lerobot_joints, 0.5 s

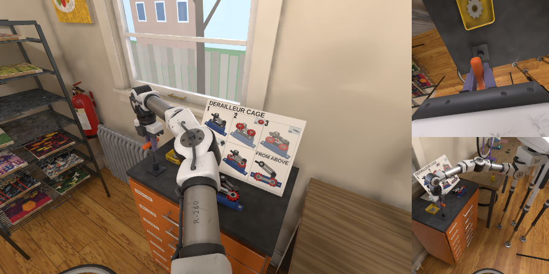R joints 12 104 -103 45 -71 90 74, 917 119 132, 1 0 -100, -68 -74 -1, 15. Torso joints 688. Base. Head -8 33. Camera 258 -12 594, 83 -12 -55, -14 -99 0
{"j1.pos": 12.3, "j2.pos": 103.7, "j3.pos": -103.0, "j4.pos": 45.2, "j5.pos": -71.3, "j6.pos": 90.2, "j7.pos": 74.1, "grip.pos": 14, "t1.pos": 687.6, "forward.pos": 0.0, "left.pos": 0.0, "turn_left.pos": 0.0, "pan.pos": -7.9, "tilt.pos": 33.1}

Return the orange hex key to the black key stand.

{"j1.pos": 12.7, "j2.pos": 102.3, "j3.pos": -103.5, "j4.pos": 46.5, "j5.pos": -71.9, "j6.pos": 88.5, "j7.pos": 74.7, "grip.pos": 0, "t1.pos": 687.6, "forward.pos": -0.1, "left.pos": 0.0, "turn_left.pos": 0.0, "pan.pos": -7.9, "tilt.pos": 33.1}
